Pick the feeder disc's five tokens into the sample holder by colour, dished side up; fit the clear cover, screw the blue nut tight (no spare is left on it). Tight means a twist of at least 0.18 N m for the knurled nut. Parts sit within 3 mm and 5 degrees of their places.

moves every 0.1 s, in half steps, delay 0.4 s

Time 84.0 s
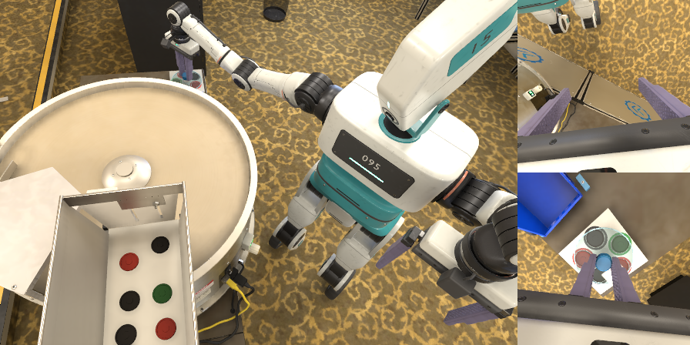C557 R447733511500600500428500569028e506693475 L581645287500600500573500432128e651605285

R500498500500538500500
hold
hold
R500498500500500500500
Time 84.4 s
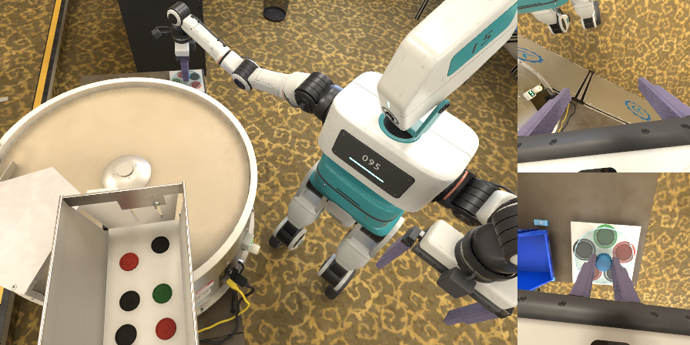C557 R447733511500600500497500600028e507693475 L581645287500600500573500432128e651605285

hold
R500498500500500500510
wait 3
R502502500500476500500
R500502500500434500500e515492516
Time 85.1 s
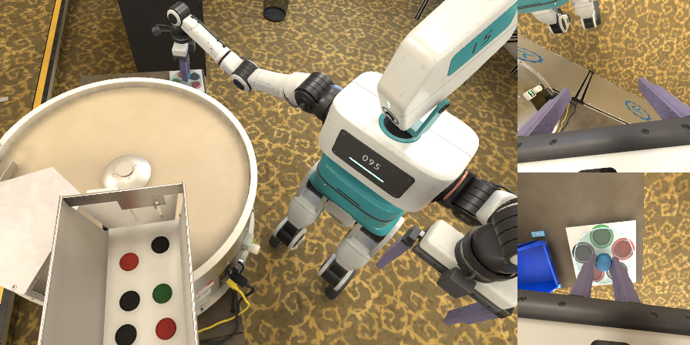C557 R447733511500600500506500600028e506694474 L581645287500600500573500432128e651605285

R500500500500406500500
R502500500500398500500
R500500500500396500500
R500500500500396500500
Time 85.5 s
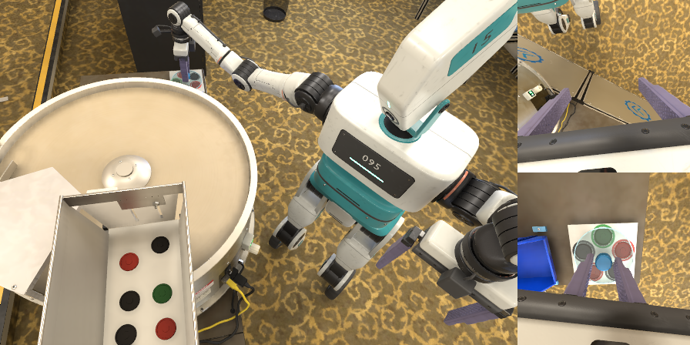C557 R447733511500600500492500600038e506693474 L581645287500600500573500432128e651605285

R500500500500396500500
R500500500500396500500e514484520
R500498500500396500500
R500500500500396500500
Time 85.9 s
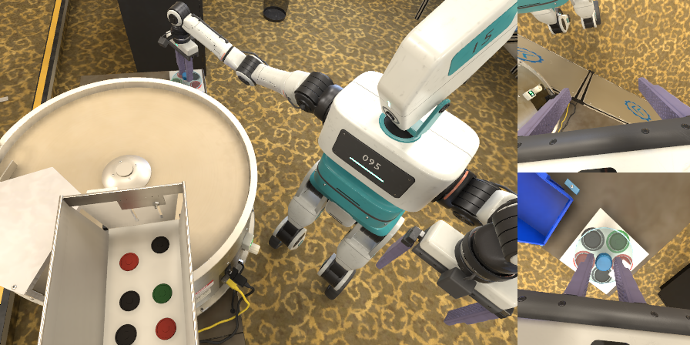C557 R447733511500600500424500565038e510691478 L581645287500600500573500432128e651605285

R498500500500396502500
R500500500500396500500
R502500500500396500500
R500500500500396500500
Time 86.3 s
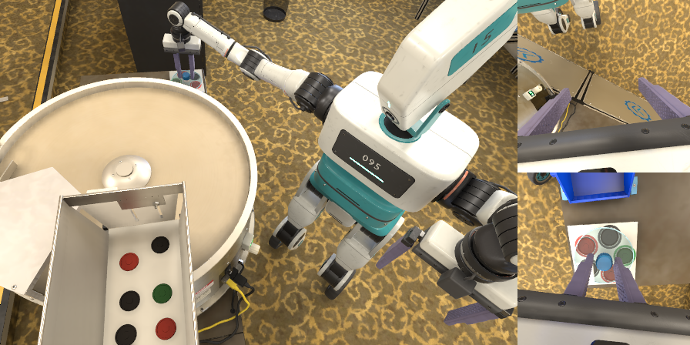C557 R447733511500600500400500492038e512688482 L581645287500600500573500432128e651605285

R500500500500396500500e509480514
R500500500500396500500
R500500500500396500500
R500500500500396500500
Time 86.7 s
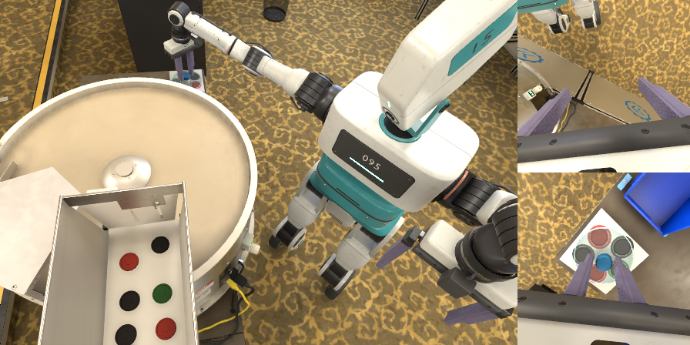C557 R447733511500600500436500423038e514686484 L581645287500600500573500432128e651605285

R500500500500396500500
R500500500500396500500
R500500500500396502500
R500500500500396502500
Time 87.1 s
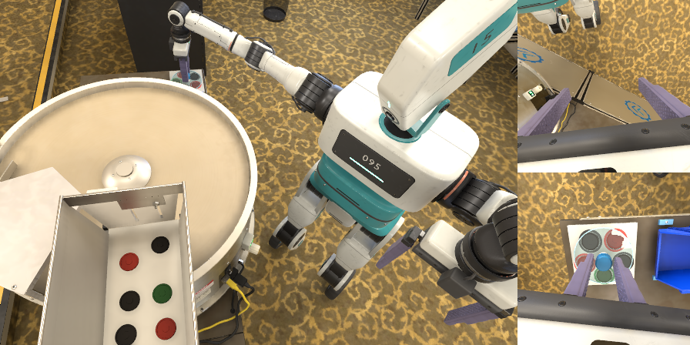C557 R447733511500600500510500400038e516682487 L581645287500600500573500432128e651605285

R500500500502396500500
R498498500502396500500
R500498500500396500500
R500500500500396500500e498500500
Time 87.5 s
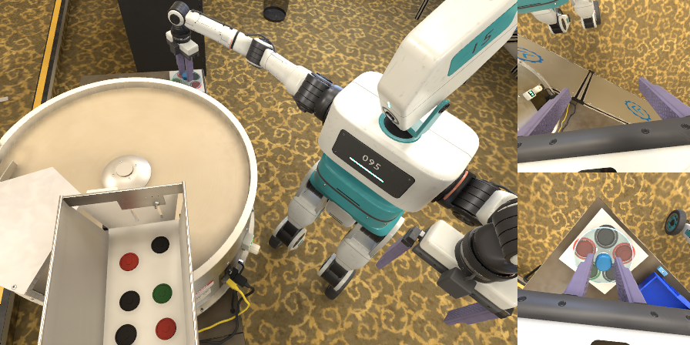C557 R447733511500600499578499437038e517680488 L581645287500600500573500432128e651605285

R500500500500396502500e499512496
R500500500500396502500
R500500500500420500500
R500500500500462500500
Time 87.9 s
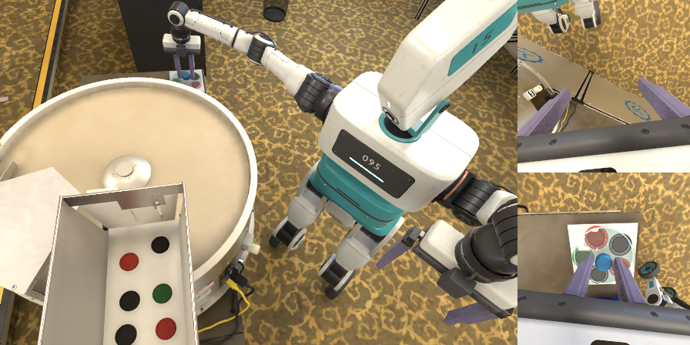C557 R447733511500600500599500511038e517678489 L581645287500600500573500432128e651605285

hold
hold
R500500500500500500462
hold
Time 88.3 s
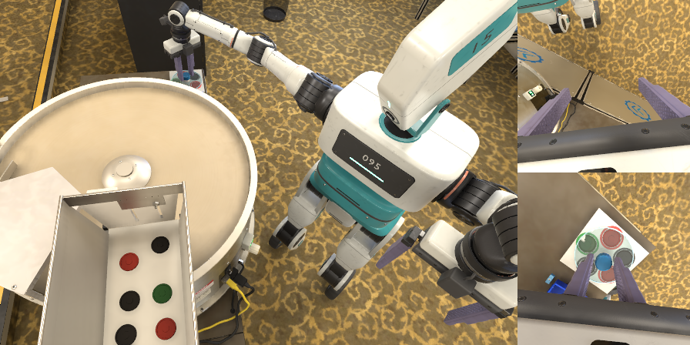C557 R447733511500600500572500569038e517679489 L581645287500600500573500432128e651605285

hold
hold
R500500500500508500500
R500500500500544500500
R500500500500584500500
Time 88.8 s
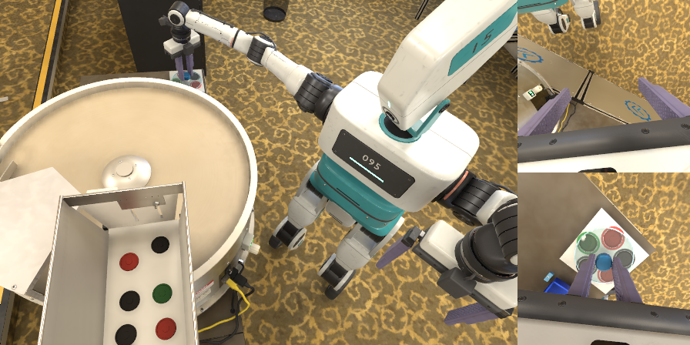C557 R447733511500600499571501570029e517679489 L581645287500600500573500432128e651605285

R500500500500602500500
R500500500500604500500
R500500500500604498500e495506495
R500500500500604498500
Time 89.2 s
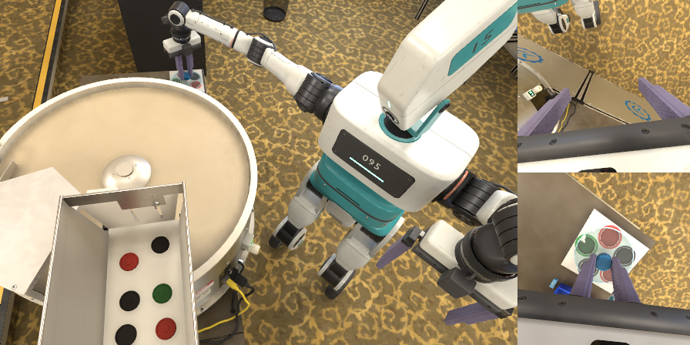C557 R447733511500600499585500552028e517679488 L581645287500600500573500432128e651605285

R500500500498606500500
R500500500498606500500
R500500500499604498500
R500500500499604498500
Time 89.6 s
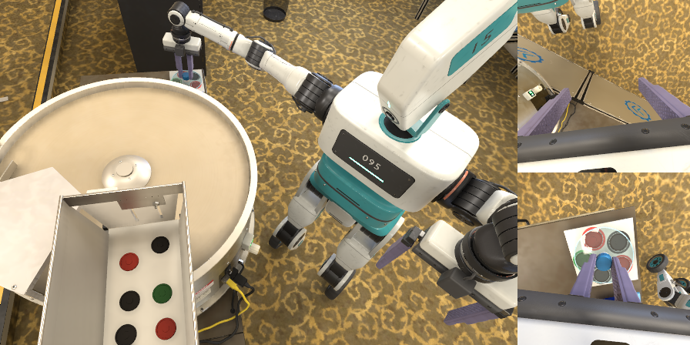C557 R447733511500600500597500476028e517682487 L581645287500600500573500432128e651605285

R500500500498604500500
R500500500498604500500
R500500500498606500500e492506492
R500500500498606500500
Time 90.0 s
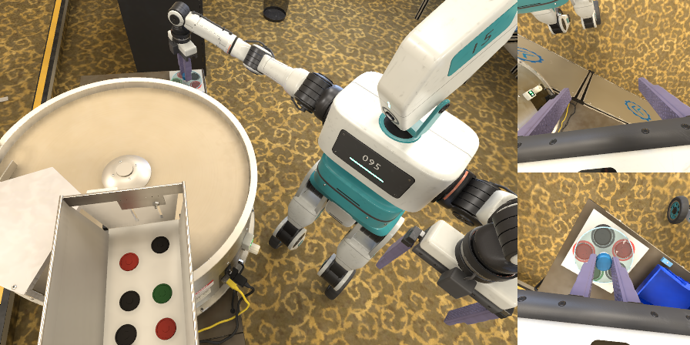C557 R447733511500600500551500414028e515685485 L581645287500600500573500432128e651605285

R500500500498604500500
R500500500498604500500
R500500500498604501500
R500500500500604502500
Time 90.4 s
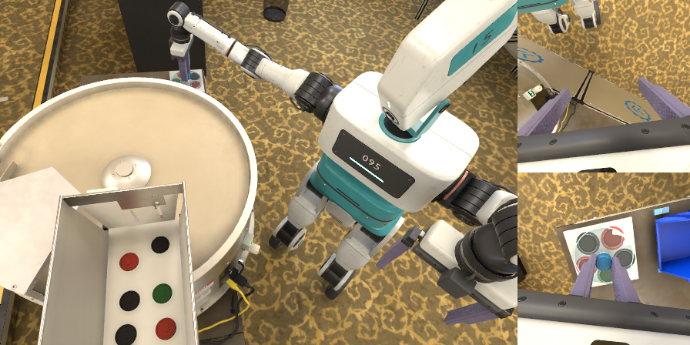C557 R447733511500600500474500404028e513687483 L581645287500600500573500432128e651605285

R500500500500604500500
R500500500500604502500
R500500500500604502500
R500500500500604500500e491506488
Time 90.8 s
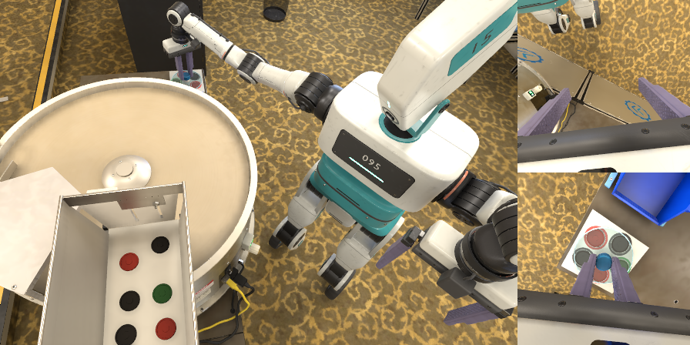C557 R447733511500600500413500451028e510690480 L581645287500600500573500432128e651605285

R500500500500604500500e495502495
R500500500500606502500e499504498
R500500500500606500500e500502498
R500498500500604500500e500500500
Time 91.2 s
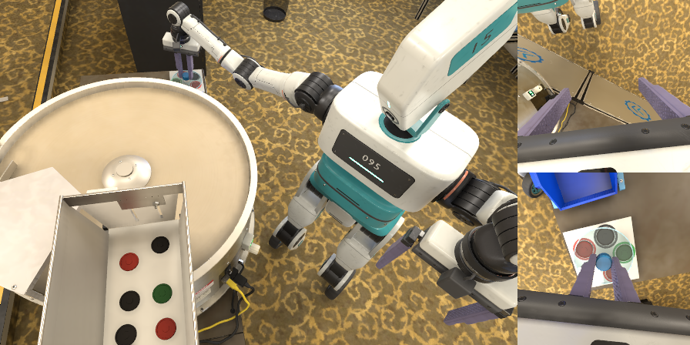C557 R447733511500600500404500528028e507693475 L581645287500600500573500432128e651605285

R500498500500604500500e500500500
R500498500500598500500e500500500
R500498500500560500500
R500498500500520500500
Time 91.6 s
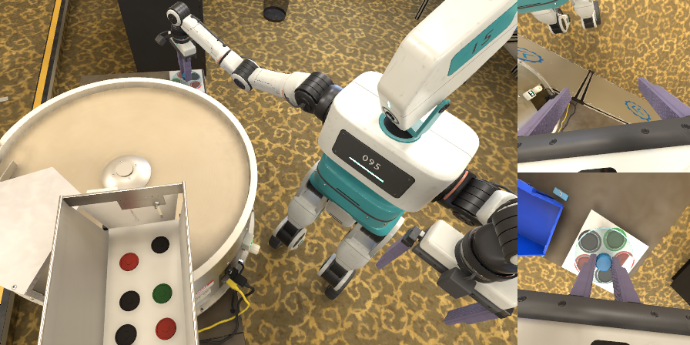C557 R447733511500600500453500588028e507693475 L581645287500600500573500432128e651605285

hold
hold
hold
hold
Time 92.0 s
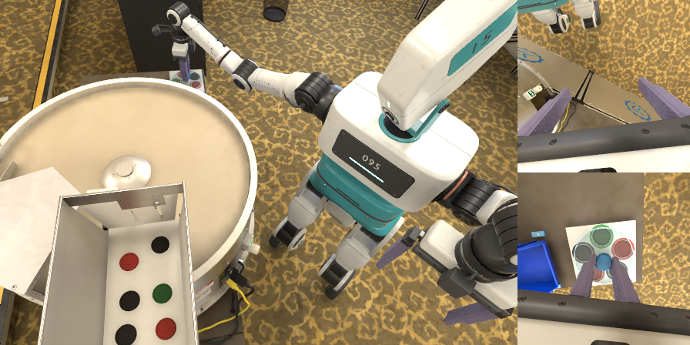C557 R447733511500600500507500600028e506693474 L581645287500600500573500432128e651605285

hold
R500496502
hold
hold
R500496500500500500510
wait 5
R500502500500476500500
R500502500500434500500e515492516
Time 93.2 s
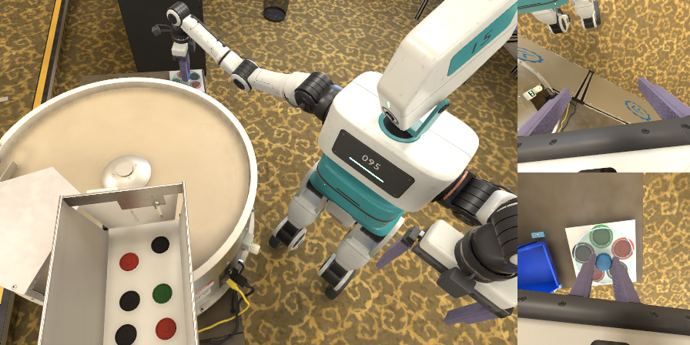C557 R447733511500600500508500600038e506693474 L581645287500600500573500432128e651605285

R502500500500406500500
R502500500500398500500
R500500500500396502500
R498500500500394502500
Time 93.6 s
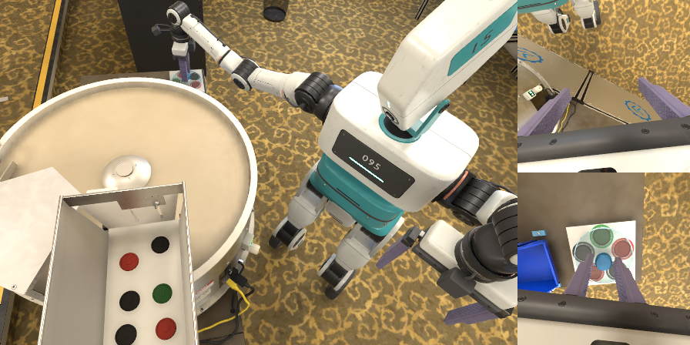C557 R447733511500600500500500600038e506693475 L581645287500600500573500432128e651605285

R500500500498396500500
R500500500500396500500e512482519
R500500500500396500500
R500500500500396500500
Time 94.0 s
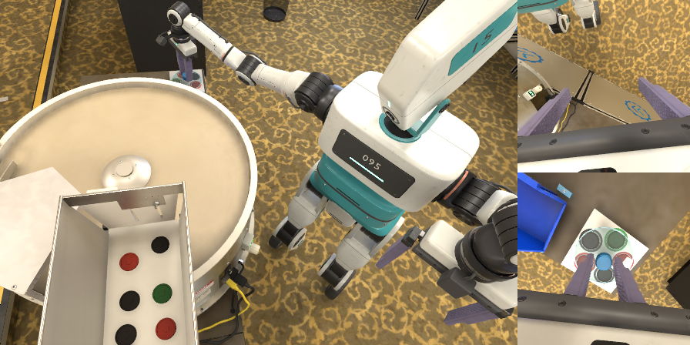C557 R447733511500600500432500573038e510691479 L581645287500600500573500432128e651605285

R500498500500396500500
R500500500500396500500
R500500500500394500500
R500500500500394500500
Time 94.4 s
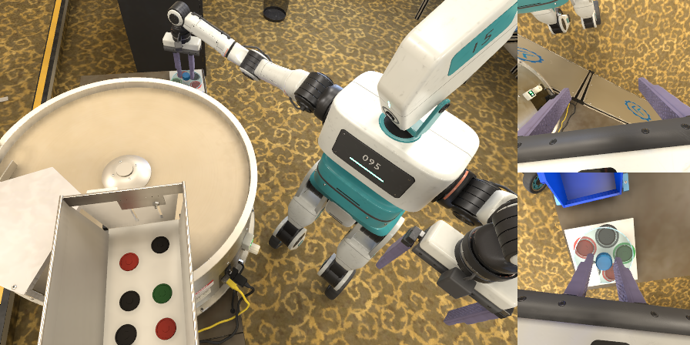C557 R447733511500600500400500503038e513688482 L581645287500600500573500432128e651605285

R500500500500396502500e511486513
R500500500500396500500
R500500500500396500500
R500500500500396500500
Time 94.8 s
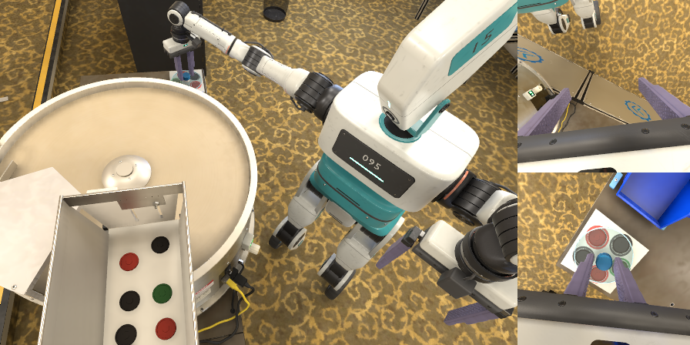C557 R447733511500600500428500430038e514685484 L581645287500600500573500432128e651605285

R500500500500396502500
R500498500500396502500
R500500500502396500500e508484510
R500500500502394500500
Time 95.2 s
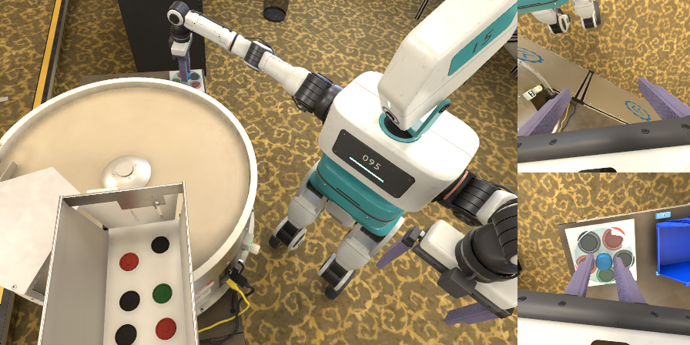C557 R447733511500600500500500400038e516682486 L581645287500600500573500432128e651605285

R500500500500394500500e500494502
R500500500500396502500
R500500500500396502500
R500500500500396500500e499504498
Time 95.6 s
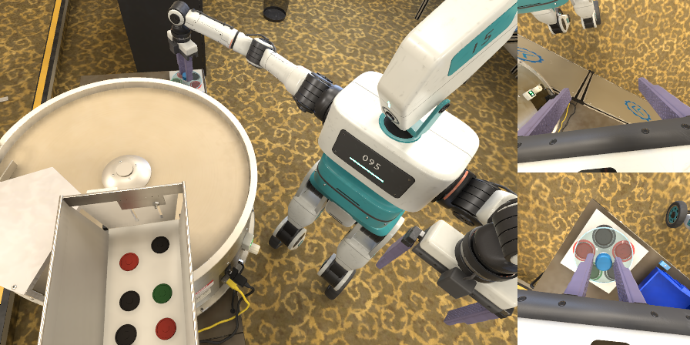C557 R447733511500600500571500430038e517679488 L581645287500600500573500432128e651605285

R500500500500396500500
R500500500502396500500
R500498502502420500500
R500500500500462500500
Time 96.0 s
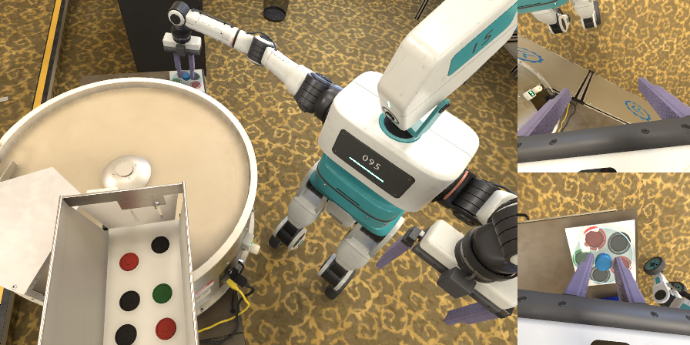C557 R447733511500600500600500502038e518678489 L581645287500600500573500432128e651605285

hold
hold
R500500500500500500500
hold
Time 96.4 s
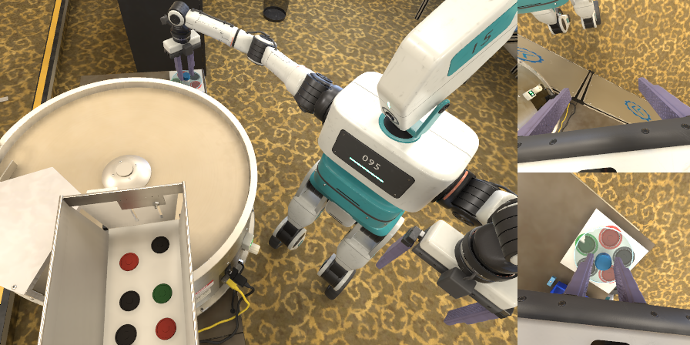C557 R447733512500600500574500567038e518678489 L581645287500600500573500432128e651605285

hold
hold
hold
R500502500
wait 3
R500500500500500500462
hold
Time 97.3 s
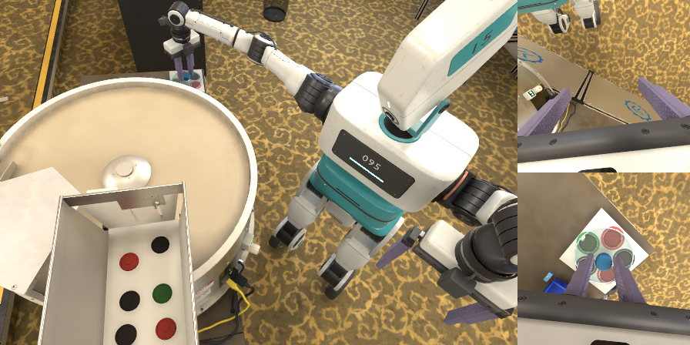C557 R447733511500600500571500571038e518678489 L581645287500600500573500432128e651605285

hold
hold
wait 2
R500500500500524500500
R500500500500566500500
